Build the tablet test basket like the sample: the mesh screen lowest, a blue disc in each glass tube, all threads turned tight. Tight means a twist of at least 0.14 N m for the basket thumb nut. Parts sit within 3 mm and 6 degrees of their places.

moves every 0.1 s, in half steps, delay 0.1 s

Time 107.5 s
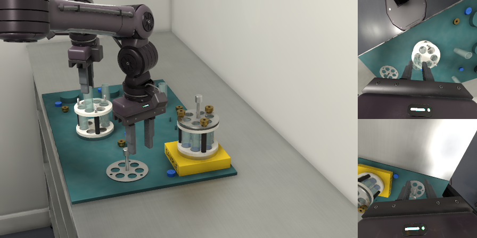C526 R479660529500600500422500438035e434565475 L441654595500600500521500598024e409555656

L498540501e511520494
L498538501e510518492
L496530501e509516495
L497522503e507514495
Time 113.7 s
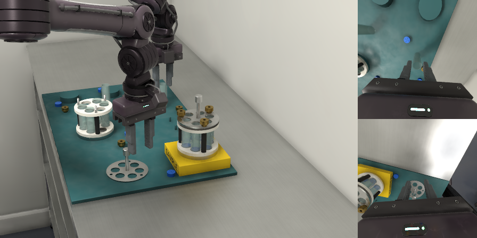C526 R479660529500600500422500438035e434565475 L490670644500600500588500547025e417577652

hold
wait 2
L494488500
L494478500
L494482502
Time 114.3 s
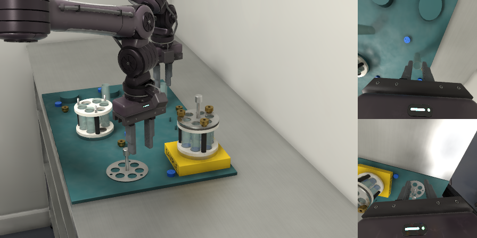C526 R479660529500600500422500438035e434565475 L490668644500600500588500547024e416575652

L494492502
hold
hold
L494482500
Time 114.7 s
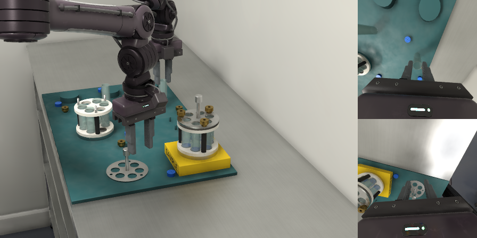C526 R479660529500600500422500438035e434565475 L490667644500600500588500547024e416575652

L491460499500502500500
L478438491501510497500
L463426482501520497500
L450430474501528497500
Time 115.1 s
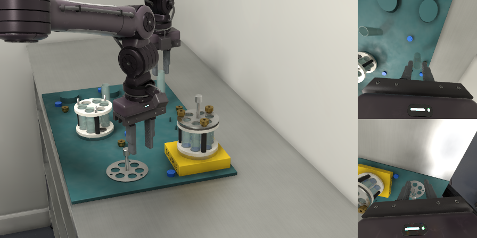C526 R480660529499600500422500438035e434565475 L486655642501600500592499540024e413566657

L443448468501534497500
L441464466501536497500
L443474468501536497500
L445480467499536496500
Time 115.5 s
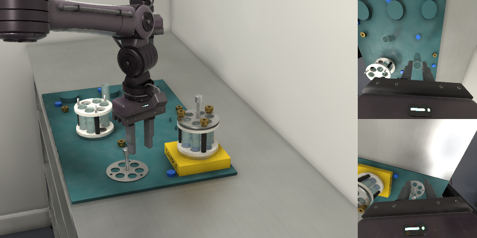C526 R479660529500600500422500438035e434565475 L474646634504600501599496514024e406557665

L443482466499536496500
L443486466499534496500
L443490466499534496500
L443492466499536496500
